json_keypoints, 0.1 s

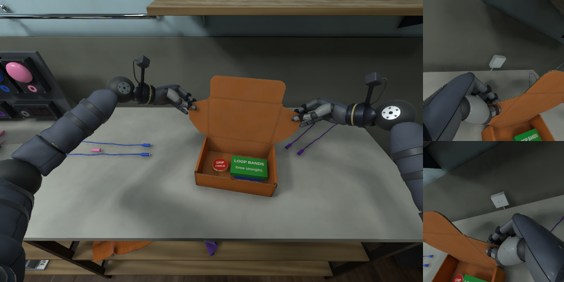R 638 -164 200, -8 86 -50, 99 3 -11, 0, tips 16 40 124, 22 52 126, 4 53 125, -12 52 122, -28 49 110. L 637 166 201, -7 -87 -50, -99 2 11, 0, tips 15 -40 124, 21 -53 126, 4 -53 125, -12 -53 122, -27 -50 110. Base. Head 10 45. Camera 130 14 563, 69 12 -71, 18 -98 0
{"right": {"points": [647.8, -267.5, 259.3, 627.9, -164.1, 200.8, 647.7, -163.5, 198.6], "thumb": [15.6, 39.5, 124.0], "index": [21.8, 52.1, 125.8], "middle": [4.2, 52.8, 125.2], "ring": [-12.2, 52.4, 121.6], "little": [-27.5, 49.4, 109.6]}, "left": {"points": [645.0, 270.2, 260.3, 627.0, 166.5, 201.9, 646.9, 166.1, 199.8], "thumb": [15.4, -40.1, 124.3], "index": [21.4, -52.6, 125.9], "middle": [3.9, -53.3, 124.9], "ring": [-12.3, -52.9, 121.8], "little": [-27.4, -50.2, 109.6]}, "base": [0.0, 0.0, 0.000], "head": [0.178, 0.789]}

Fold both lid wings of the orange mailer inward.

{"right": {"points": [628.7, -267.5, 259.3, 619.3, -162.9, 200.4, 639.3, -164.1, 198.5], "thumb": [18.2, 61.7, 114.5], "index": [20.1, 40.0, 120.8], "middle": [4.7, 48.4, 122.6], "ring": [-11.7, 49.3, 120.6], "little": [-27.6, 50.0, 109.6]}, "left": {"points": [626.2, 270.0, 260.3, 618.5, 165.2, 201.5, 638.4, 166.7, 199.6], "thumb": [17.4, -61.8, 114.9], "index": [20.0, -39.7, 120.6], "middle": [4.4, -49.2, 122.5], "ring": [-12.1, -49.6, 120.2]}, "base": [-0.2, 0.0, 0.000]}
